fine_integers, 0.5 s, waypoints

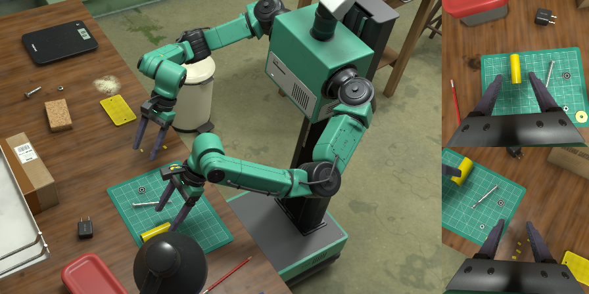R 573 -41 78, 44 17 -88, 38 -92 1, 49. L 620 174 69, 47 0 -88, 0 -100 0, 60. Camera 991 853 1236, -40 -53 -75, -85 52 9
57325,-4079,7836,-29075,-5768,-7316,4900,62002,17450,6866,30476,71,7610,5954

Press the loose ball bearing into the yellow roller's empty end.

61662,2840,6234,-29507,-5863,-6024,4900,62013,17539,6856,30470,72,7596,5954
